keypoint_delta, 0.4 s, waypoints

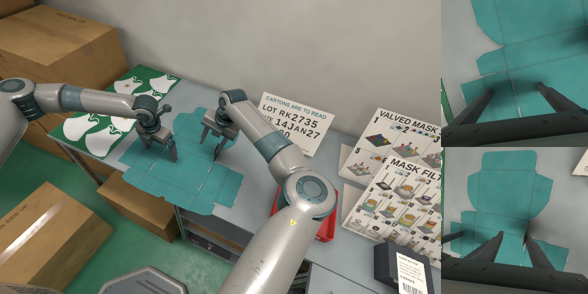R 6 667 508, -23 97 10, 89 25 -37, 62. L -201 735 509, 2 100 5, 89 0 -46, 128. Base. Camera 750, 6 80 60, 100 -7 0

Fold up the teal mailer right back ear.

R472539513502494498460493515 L499508499500500499501500502 B500500500
